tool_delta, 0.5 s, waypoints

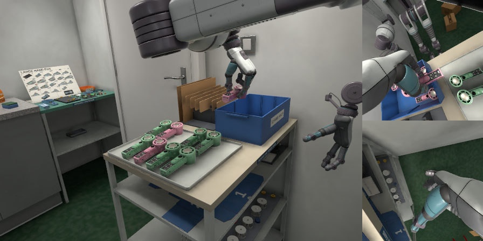R 504 448 810, -81 58 -11, 58 81 -9, 119, tips 21 -14 152, 30 130 154, 6 130 155. L 203 209 907, -22 95 22, -77 -30 56, 11, tips 22 -36 153, 24 -78 155, 9 -55 79. Base. Camera 1237, -2 33 94, 100 7 0

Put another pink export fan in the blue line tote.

R500500500500500500500t500500500i500500500m500500500 L301515525489493500489t502483496i503518495m500500500 B500500500
